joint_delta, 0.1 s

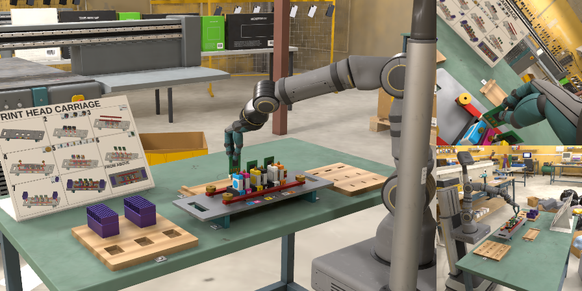R joints -25 -1 9 109 -38 41 58, 466 194 974, 11 -2 -99, 99 -3 11, 0, tips 13 33 104, 20 43 105, 5 42 105. Torso joints 431. Base. Camera -693 1029 1390, 80 -54 -26, -56 -83 -1

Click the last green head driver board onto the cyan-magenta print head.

R500505501515485484520501t501513495i498494497m499494496 B500500500
